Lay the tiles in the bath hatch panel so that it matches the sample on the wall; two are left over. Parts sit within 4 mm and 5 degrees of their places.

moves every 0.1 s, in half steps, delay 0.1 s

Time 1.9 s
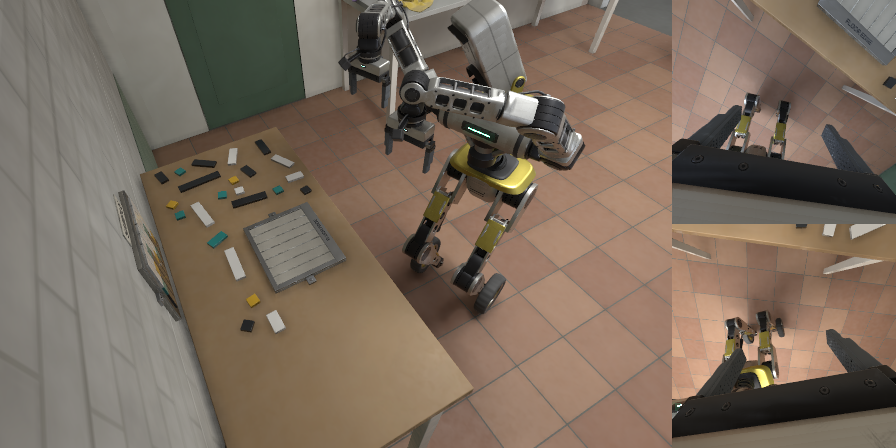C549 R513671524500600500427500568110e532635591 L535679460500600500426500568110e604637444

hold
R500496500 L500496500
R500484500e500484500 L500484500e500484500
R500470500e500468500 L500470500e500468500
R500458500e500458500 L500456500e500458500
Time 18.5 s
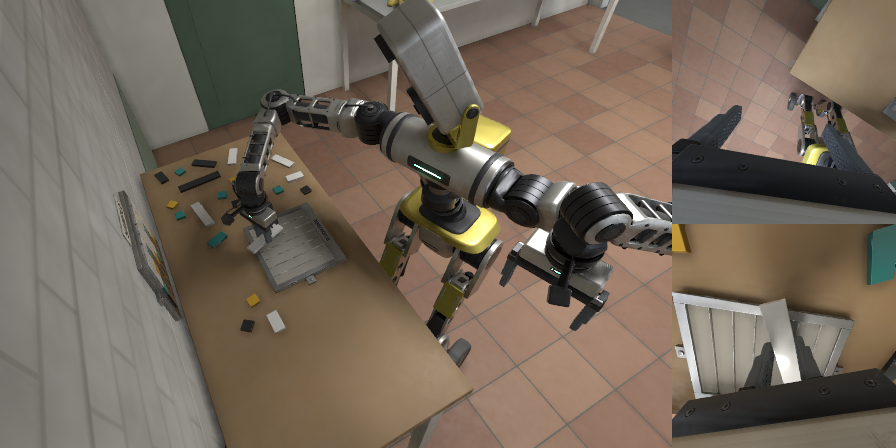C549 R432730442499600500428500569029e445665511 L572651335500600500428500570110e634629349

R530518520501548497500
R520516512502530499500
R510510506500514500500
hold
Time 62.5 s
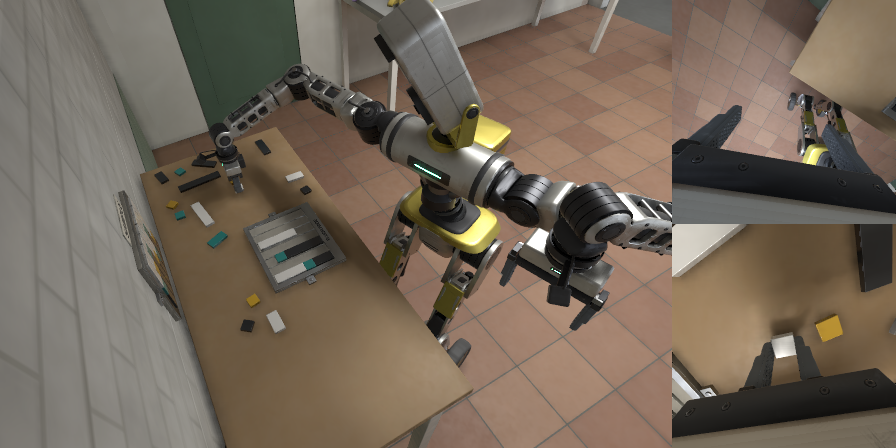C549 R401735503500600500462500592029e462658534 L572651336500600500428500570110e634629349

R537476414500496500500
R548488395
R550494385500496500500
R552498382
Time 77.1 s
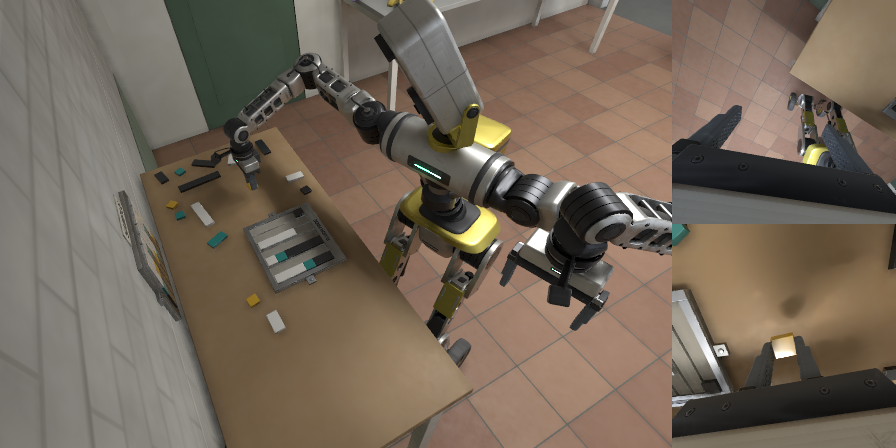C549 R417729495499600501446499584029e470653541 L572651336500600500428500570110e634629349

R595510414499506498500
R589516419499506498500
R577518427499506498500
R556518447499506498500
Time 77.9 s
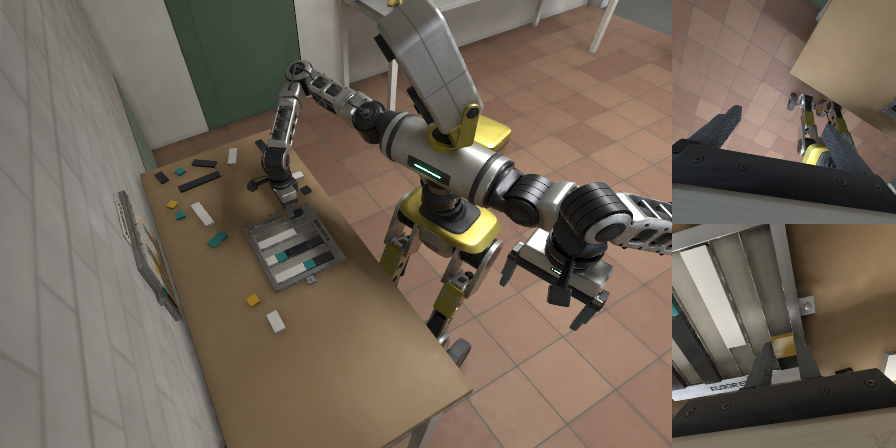C549 R446734469500600501453499588029e463657535 L572651335500600500428500570110e634629349

R498500501
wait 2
R499506498
R500512500
R504512503
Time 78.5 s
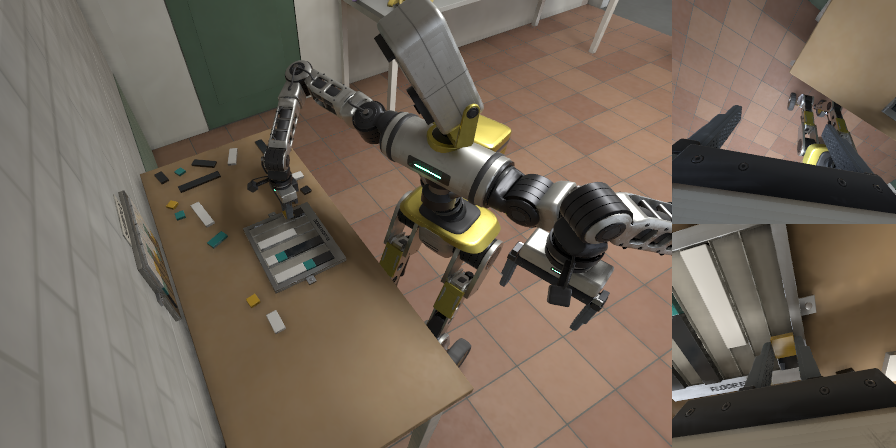C549 R446734469500600500453500588029e463657535 L572651336500600500428500570110e634629349

R506508504
R505510502
R503514501
R500510500
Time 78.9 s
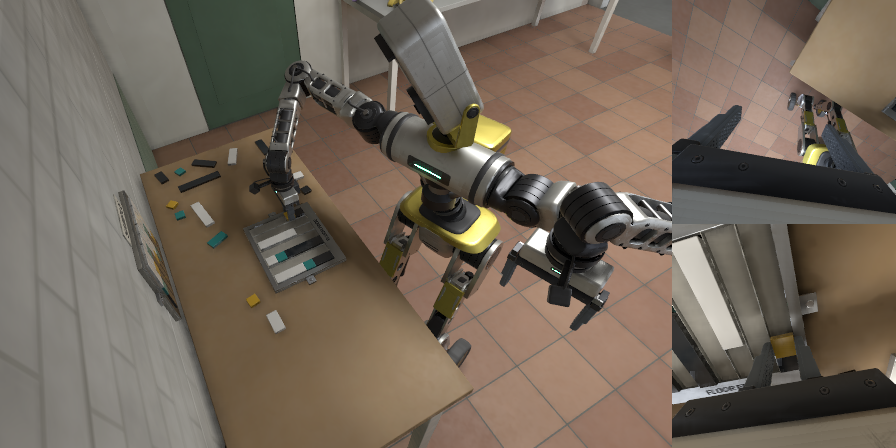C549 R447737470500600500453500588029e463657535 L572651336500600500428500570110e634629349

hold
hold
R500502500500500500510
R500502500500500500509
hold
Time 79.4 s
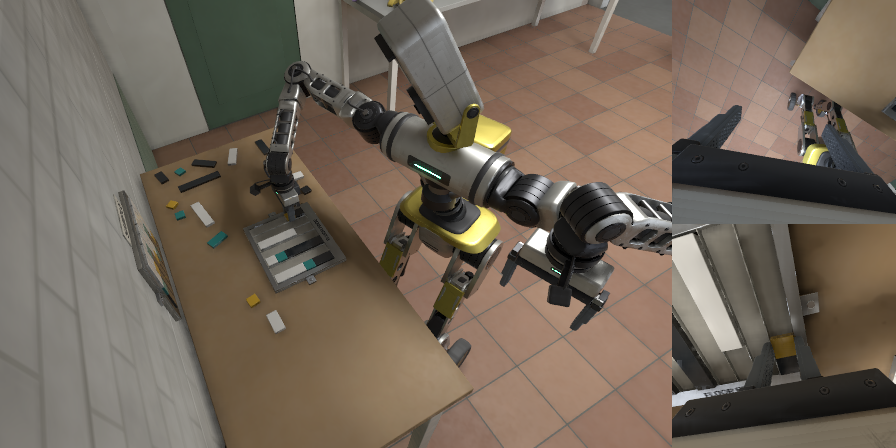C549 R447738470500600500453500588029e462657535 L572651335500600500428500570110e634629349

hold
R500494500
R500482500
R492470502500506500508
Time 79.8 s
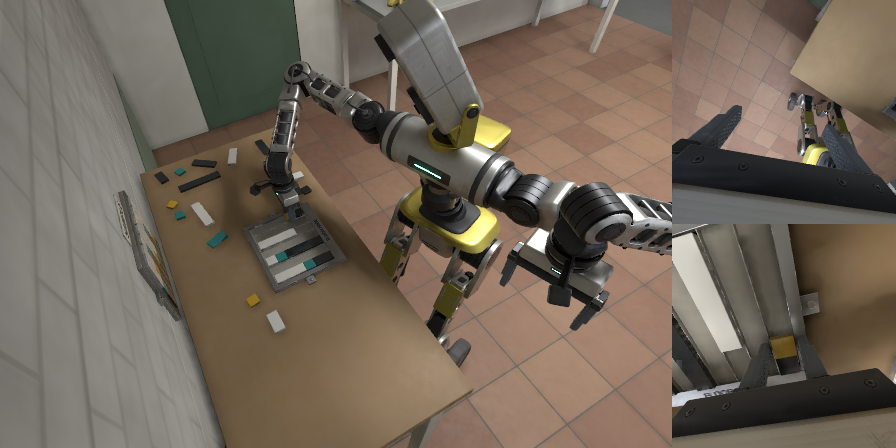C549 R447738470500600500453500588038e462657535 L572651335500600500428500570110e634629349

R477462503500514500500
R449466506500526500500
R417478508500544500500
R389488511500558500500
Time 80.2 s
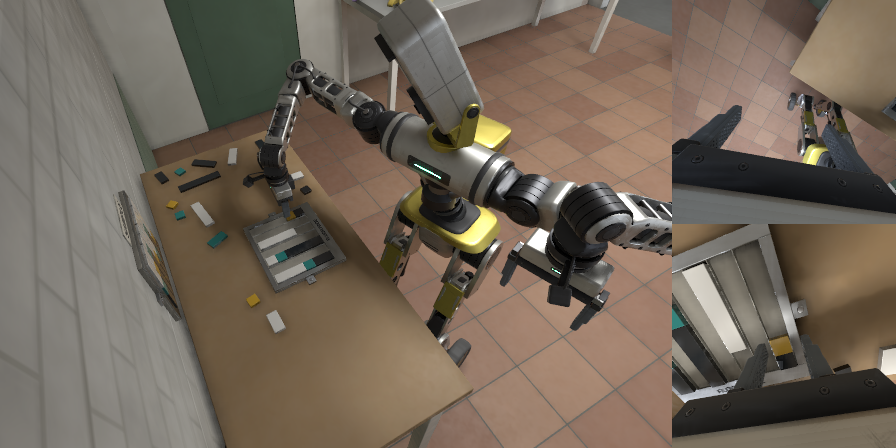C549 R441731470500600501463499593046e463656536 L572651335500600500428500570110e634629349

R375494514500566500500
R369498515500570500500
R367500516498572501500
R369500515499570503500
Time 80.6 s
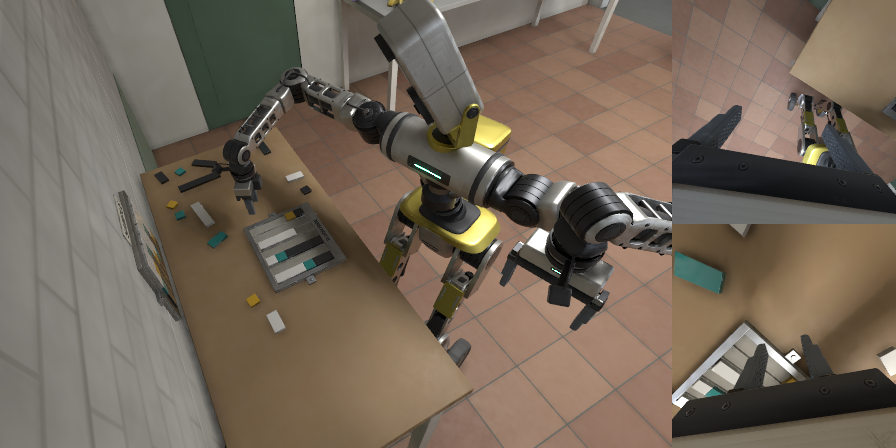C549 R416729473501600500509500600046e457660530 L572651336500600500428500570110e634629349

R370504514501568502500e456530435
R378506512501564502500e455524424
R392508512501558502500e458522418
R407510511501550502500e463518413
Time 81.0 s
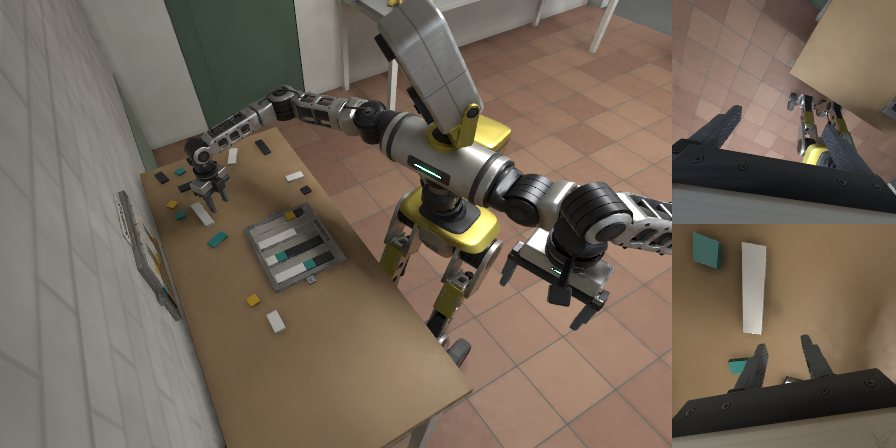C549 R388730476501600499557500583046e448666516 L571651336500600500428500570110e634629349

R430512508504536503500
R452510506504524503500
R475506504501512502500
hold
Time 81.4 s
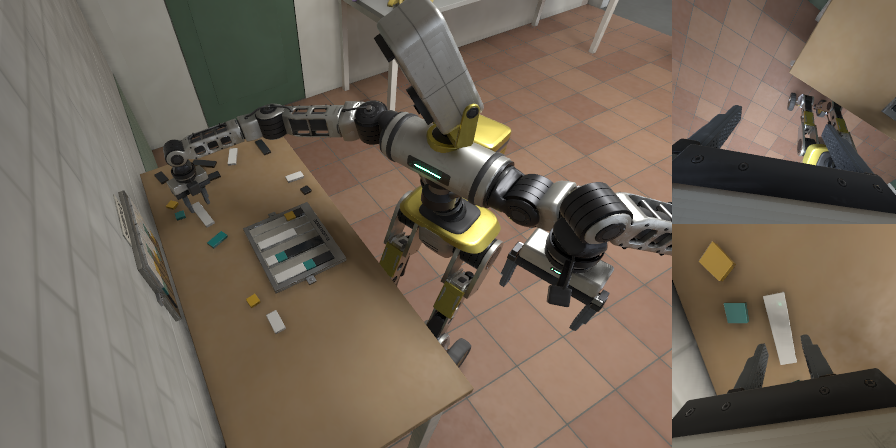C549 R373732478501600500578499563046e441670499 L571651335500600500428500570110e634629349

R498502501501500502500
hold
hold
hold
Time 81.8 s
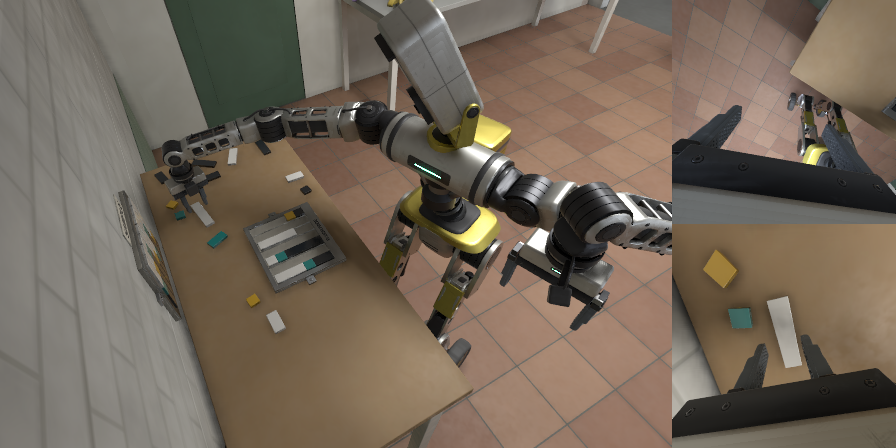C549 R372732478500600500579500561046e441670497 L572651335500600500428500570110e634629349

R503516501500502500500
R505534502
R505538502
R503532501
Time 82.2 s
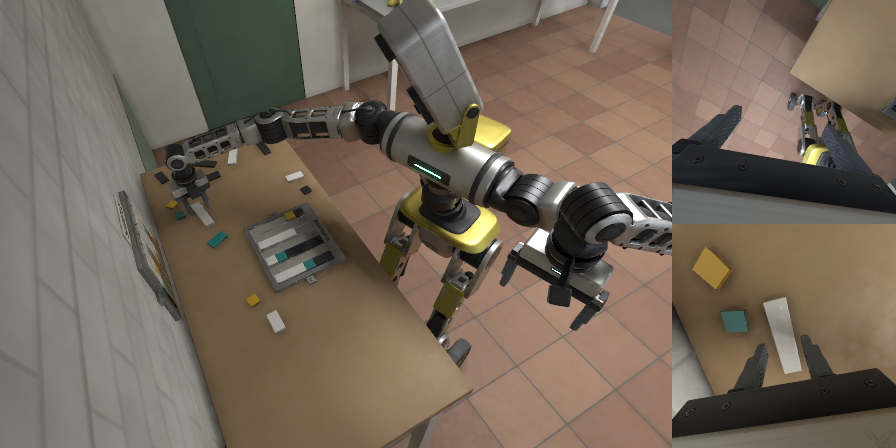C549 R373737479500600500579500561046e441671498 L572651335500600500428500570110e634629349

R500520500
R500510500500500500477
hold
hold
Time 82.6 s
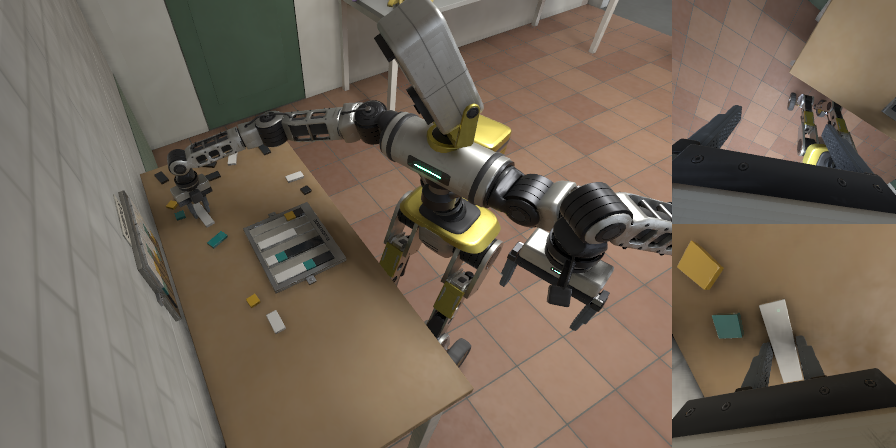C549 R373740479500600500579500561029e441673497 L572651335500600500428500570110e634629349

R500500500
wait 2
R500488500500500500490
R502474499500498500500
R513458495500490500500
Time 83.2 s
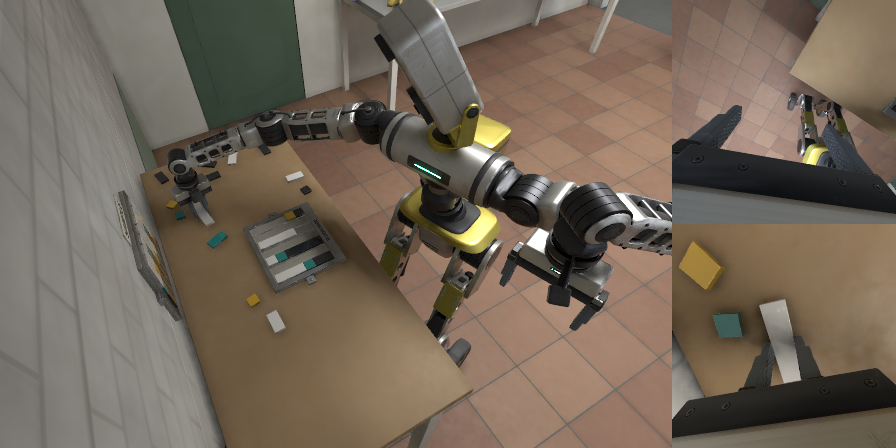C549 R373739479500600500579500561029e441673497 L571651335500600500428500570110e634629349

R530450489500478500500
R558460482500458500500
R583476474500442500500
R605488467500428500500
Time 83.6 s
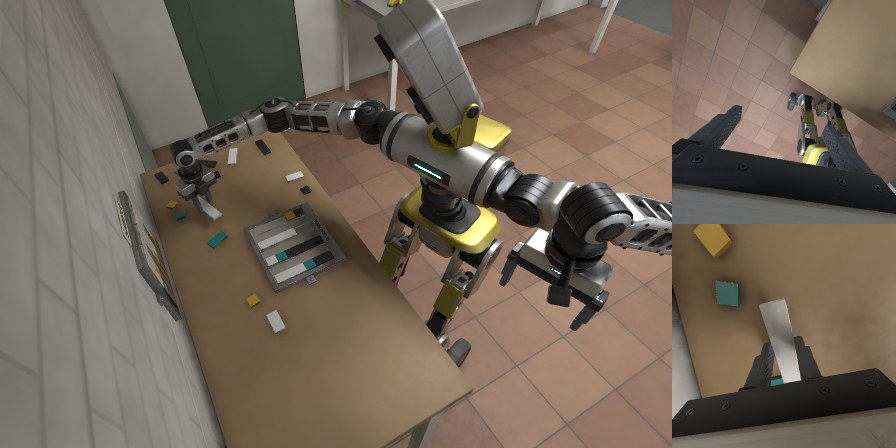C549 R382730476500600501563500577029e444669508 L571651335500600500428500570110e634629349

R617492461499416498500
R625500459499412498500
R625508459501412497500
R620514462501416497500
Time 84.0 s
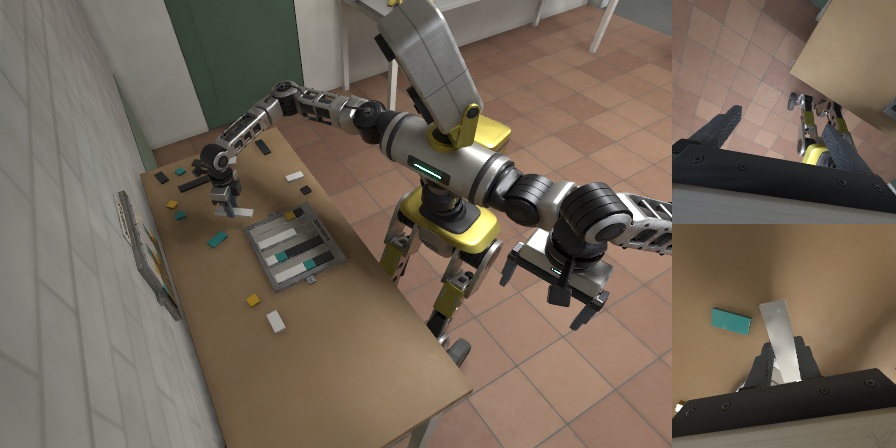C549 R407729468499600500507500600029e451665522 L572651335500600500428500570110e634629349

R607518464499422498500
R580520473499440498500
R552518483501462497500
R525512492501482497500
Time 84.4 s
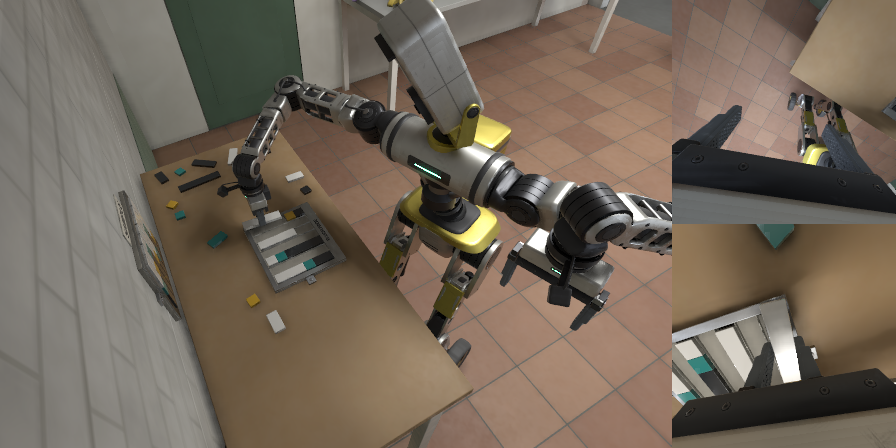C549 R427733461499600500458499591029e454663526 L572651335500600500428500570110e634629349

R509506495499494498500
hold
hold
R500506500
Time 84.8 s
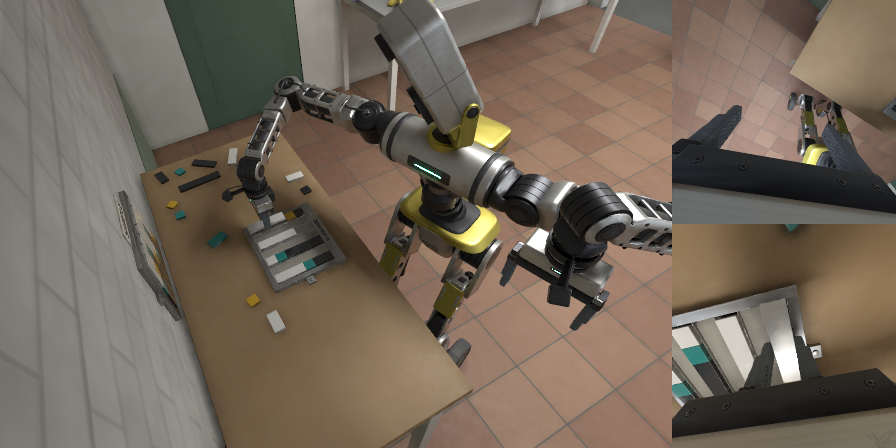C549 R429734460500600500454500589029e454663526 L572651336500600500428500570110e634629349

R500510500
R504510503
R509508504
R506510504
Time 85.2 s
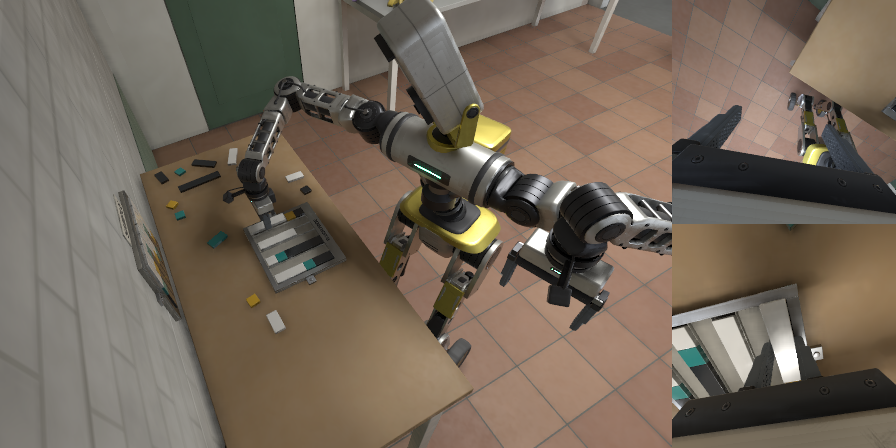C549 R430736460500600500454500589029e454664526 L571651335500600500428500570110e634629349

R501514502
hold
R500504500
hold
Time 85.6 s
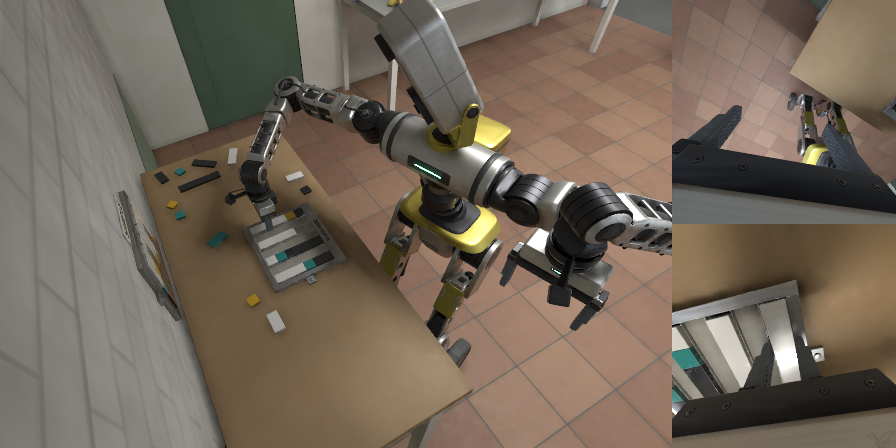C549 R430738461500600500454500589029e454664526 L572651335500600500428500570110e634629349

hold
R500502500500500500510
R500502500500500500509
hold
hold
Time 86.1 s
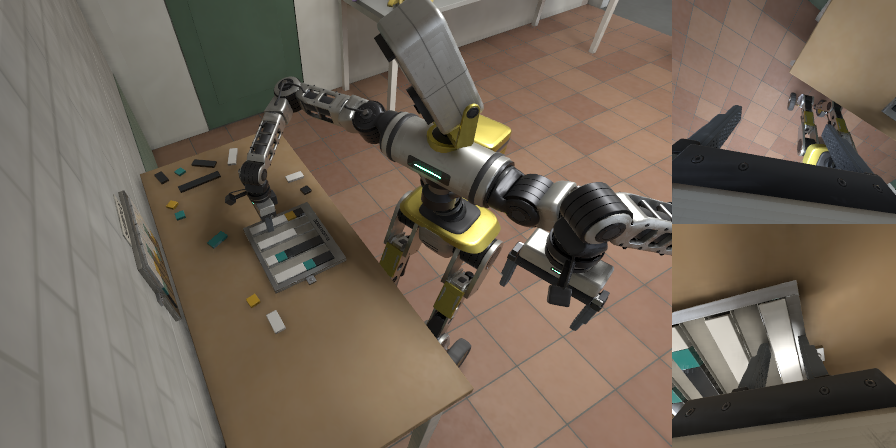C549 R430738461500600500454500589038e454664526 L572651335500600500428500570110e634629349

R500492500
R500480500
R499470507500502500508
R496464522500508500500
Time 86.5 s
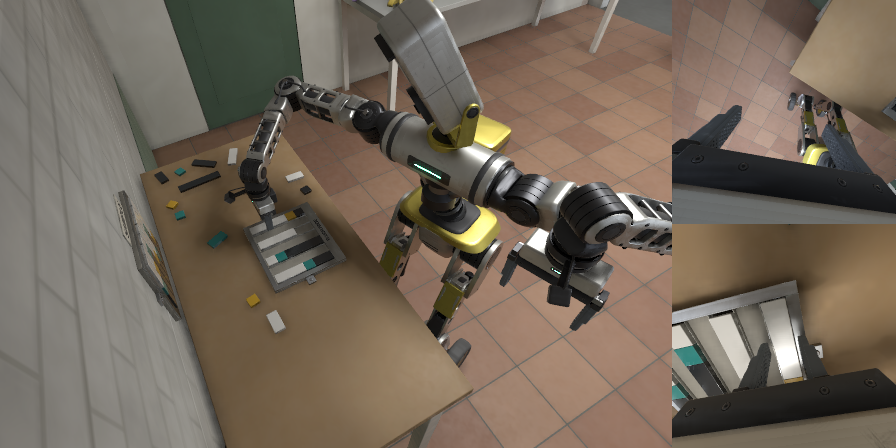C549 R430736461500600500454500589038e454663526 L572651335500600500428500570110e634629349

R489468550500522500500
R483476582500536500500e547466553
R479488609500546500500e560464557
R477494624500552500500e569466557
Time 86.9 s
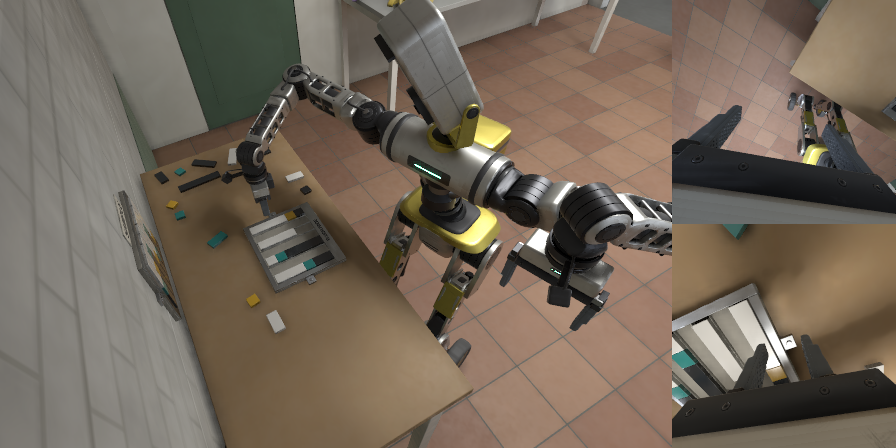C549 R428729474500600500472500596046e461658533 L572651335500600500428500570110e634629349

R476498631500554500500e565464545
R476498633500556500500e561468536
R473498632500556500500e552474528
R475500632501556502500e541482519
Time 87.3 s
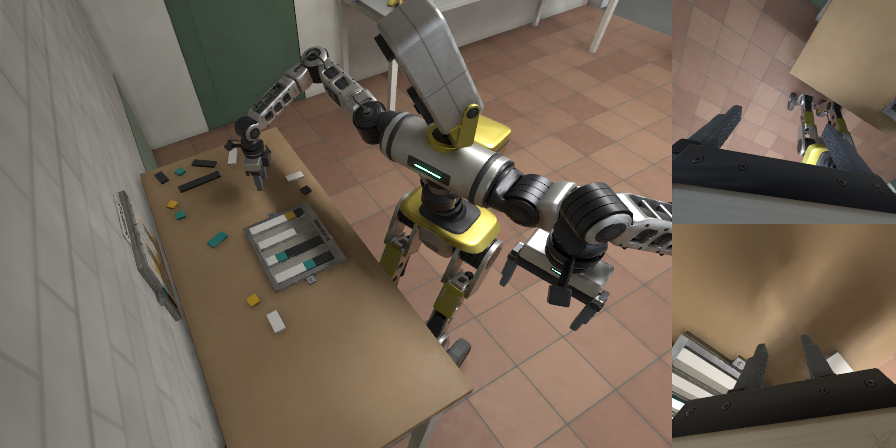C549 R422729503500600500513500599046e475651544 L572651335500600500428500570110e634629349

R475500632503554501500e532490515
R475498632500554500500
R475500632500556500500
R476504633502556499500
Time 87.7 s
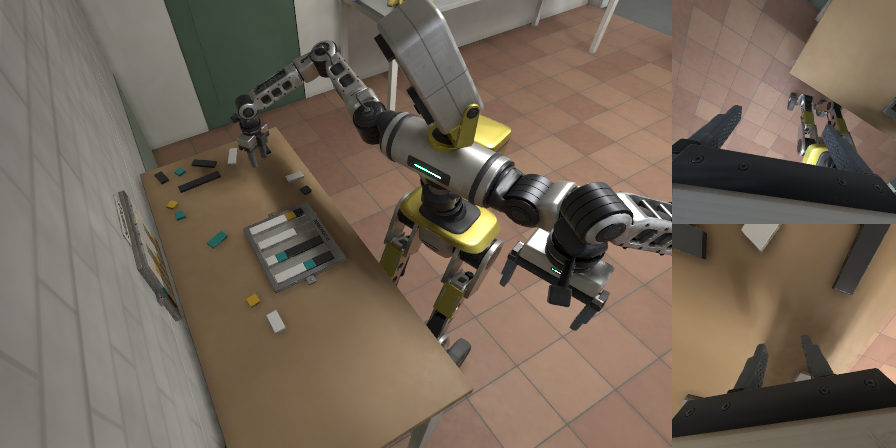C549 R417729531500600499552500585046e482648547 L572651335500600500428500570110e634629349

R476508626502554499500
R476510617501550502500
R481510595501540502500
R487510563501526502500
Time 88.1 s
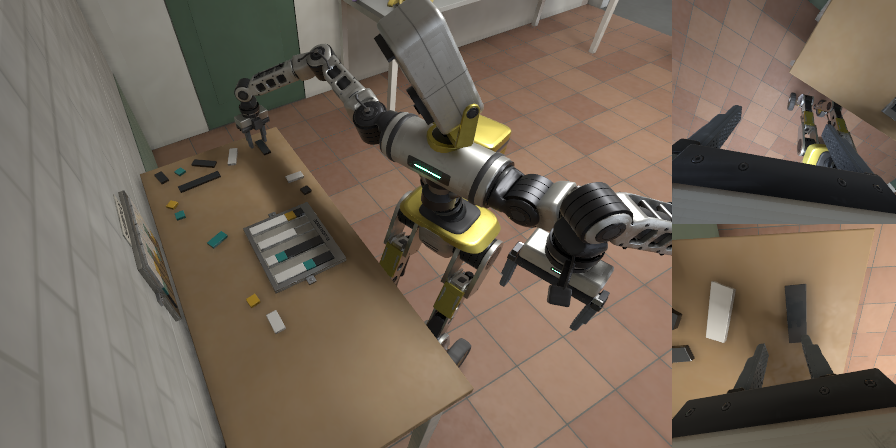C549 R412730558500600500581500559046e480650546 L572651336500600500428500570110e634629349

R492508533503514501500
hold
R498502501500500500500
hold
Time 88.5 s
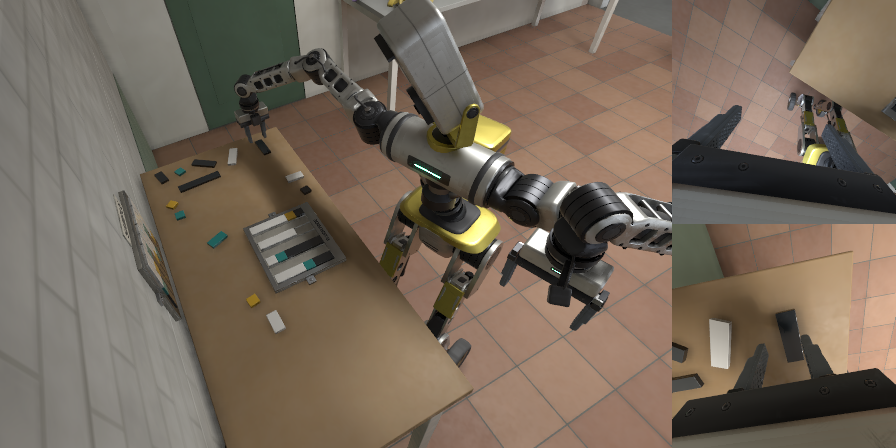C549 R411732564500600500586500551046e477653545 L572651335500600500428500570110e634629349

R500500500
hold
R504504500
R511512499
R514518497500502500500
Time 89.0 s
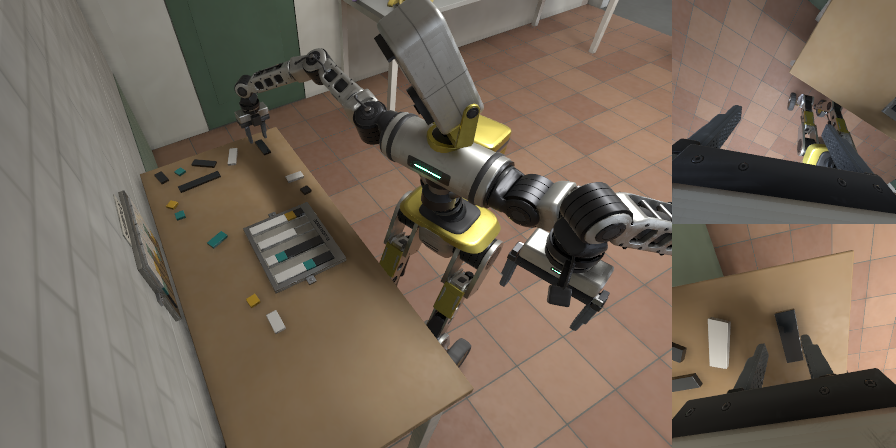C549 R412732564500600500586500552046e477653545 L572651335500600500428500570110e634629349

R513522498
R508526498
R504530500
R502526499
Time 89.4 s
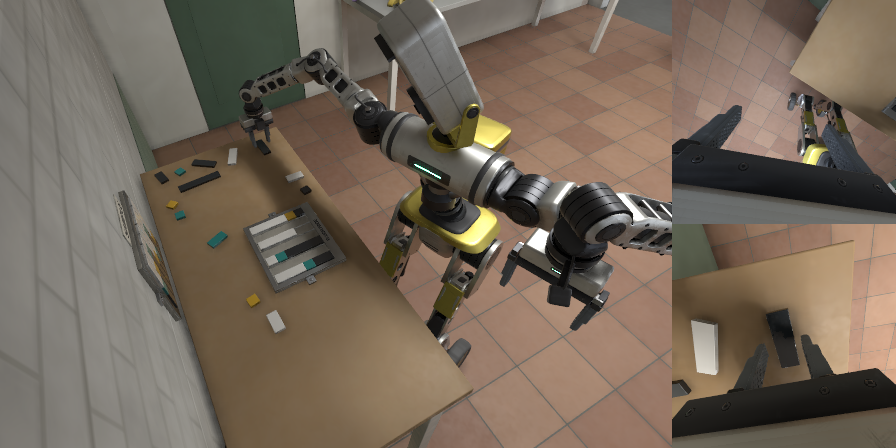C549 R414737564500600500586500551046e478653546 L572651335500600500428500570110e634629349

R500514500
R500504500500500500477
hold
hold
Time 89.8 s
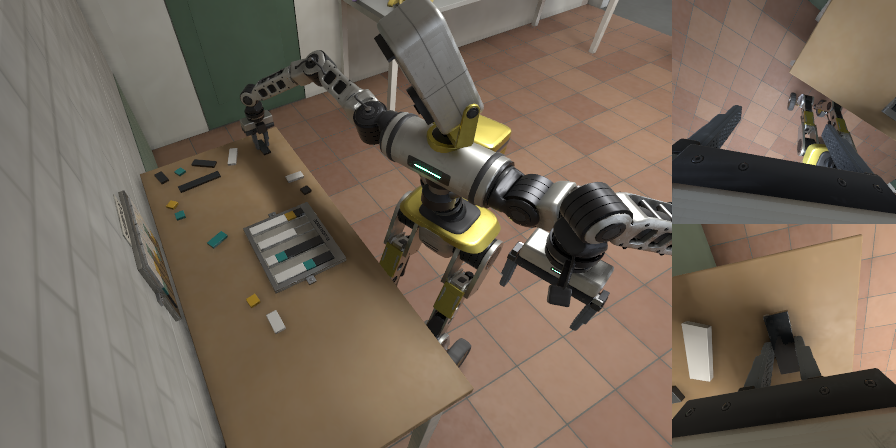C549 R414740564500600500586500551029e477654545 L572651335500600500428500570110e634629349

hold
hold
R500500500500500500490
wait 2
R500488500
R501474497
R505458488500496500500
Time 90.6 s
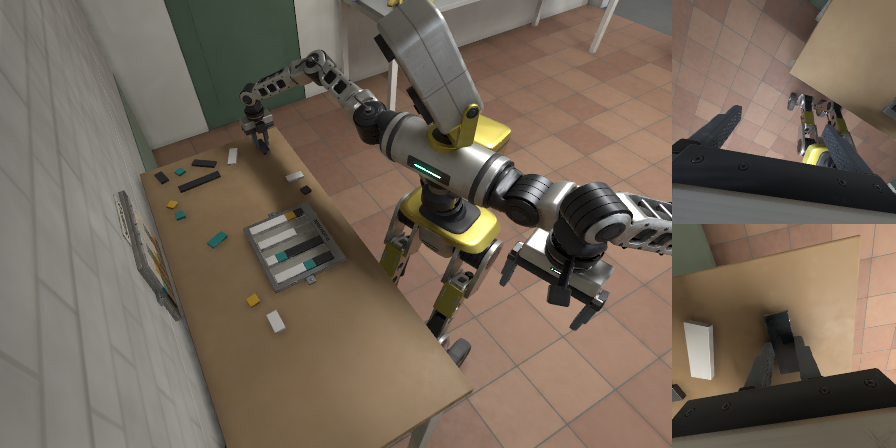C549 R414739564500600500586500551029e477654545 L571651336500600500428500570110e634629349

R511452470500490500500
R526460440500480500500
R536476412500470500500
R542488393500464500500e539476511
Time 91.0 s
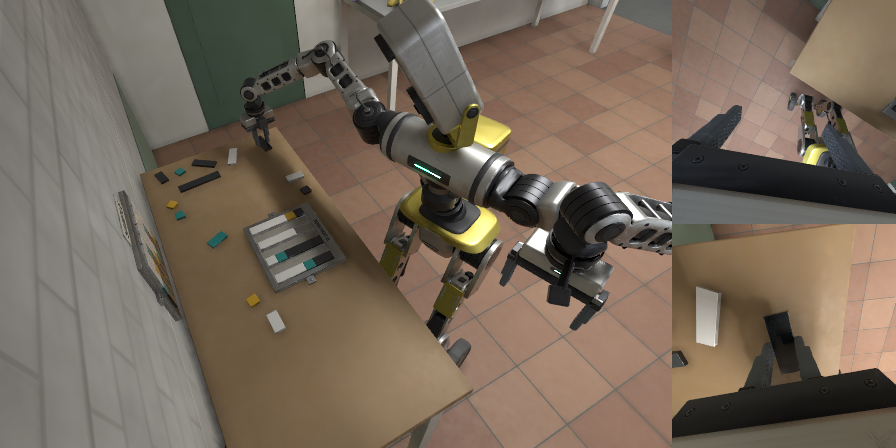C549 R417731557500600500582500557029e483648548 L571651336500600500428500570110e634629349

R546494383499462498500e529486508
R547498380499462498500
R547500380499460498500
R550500381499460498500
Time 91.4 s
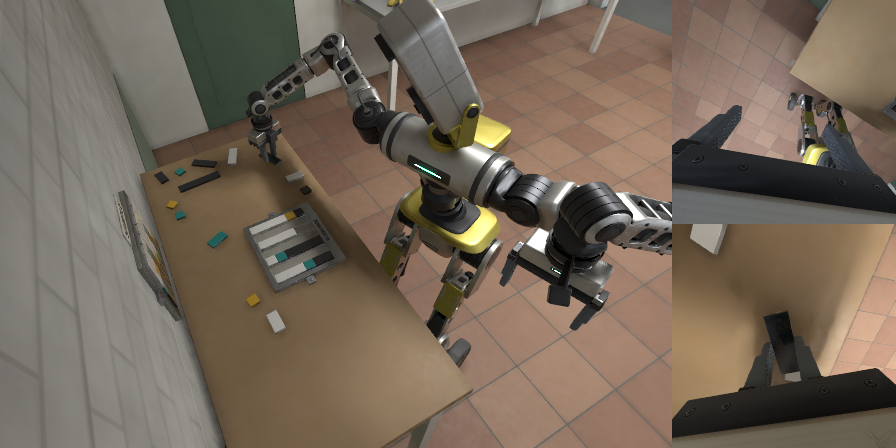C549 R428729529500600501560499580029e490644549 L572651336500600500428500570110e634629349

R550500381497460499500
R549502379497460499500
R549502379499460498500e464516491
R549500379499460498500e449526483
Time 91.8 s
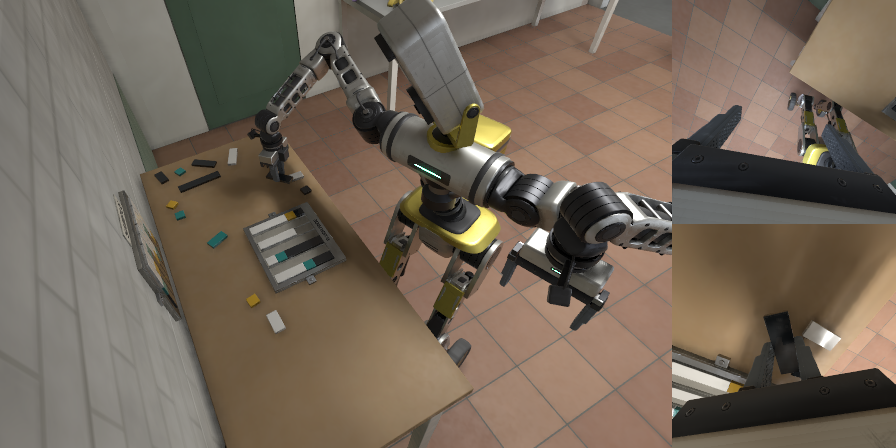C549 R438729503500600500533500594029e487642548 L572651336500600500428500570110e634629349

R548500382500462500500e439532477
R548500382500462500500
R548500382499460498500
R548500382499460498500
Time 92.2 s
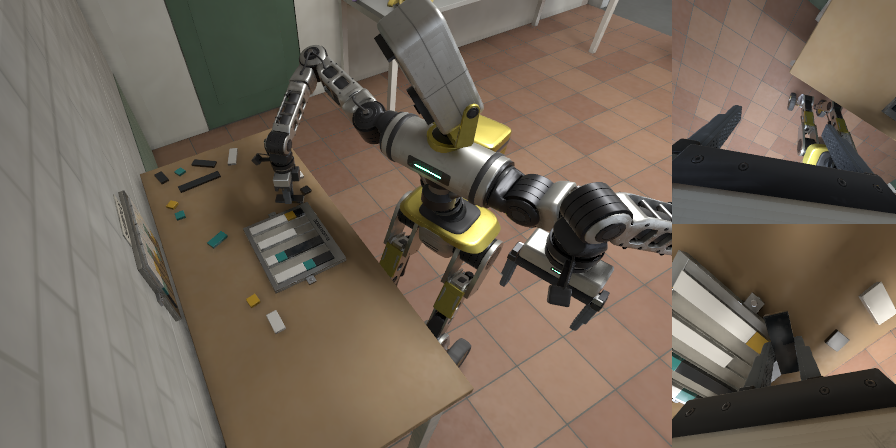C549 R448729478500600501505499600029e474649543 L572651335500600500428500570110e634629349

R548502382500460500500
R548504382500460500500
R548508382497462499500
R544514388497464499500e436564382
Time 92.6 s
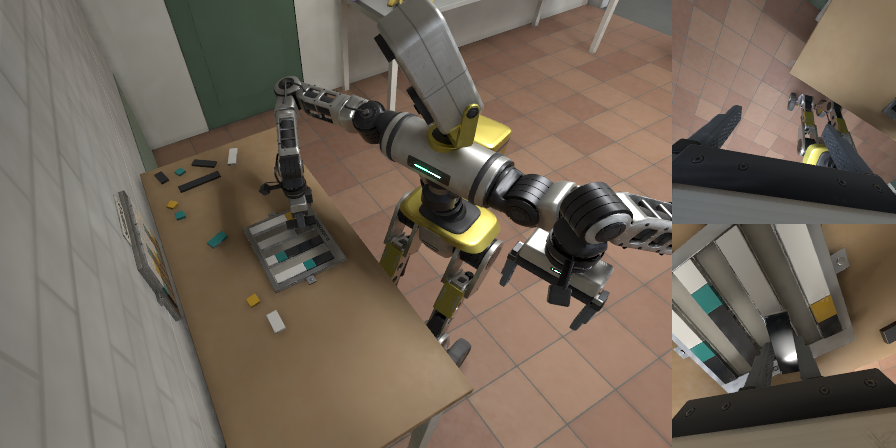C549 R459730452500600501475499597029e454663526 L571651336500600500428500570110e634629349

R542518401499466498500
R530518427500476500500
R519516457498486501500
R509510482498494501500
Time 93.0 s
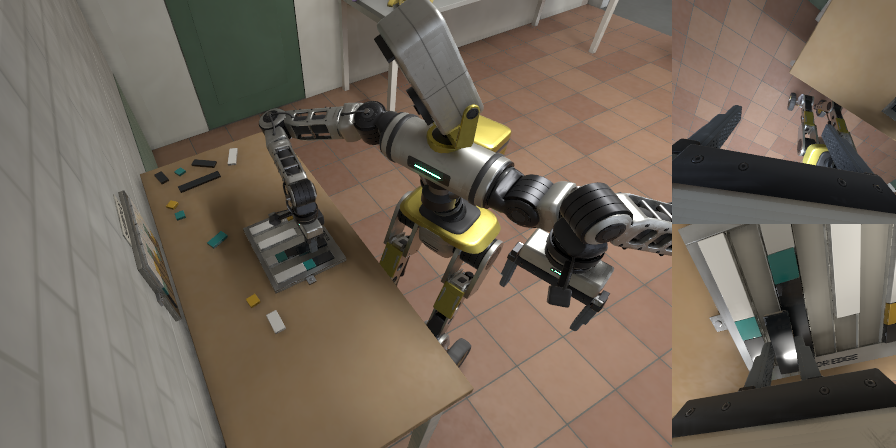C549 R466733433500600501455499589029e443675503 L572651335500600500428500570110e634629349

hold
hold
hold
R497508499
R496516497500498500500
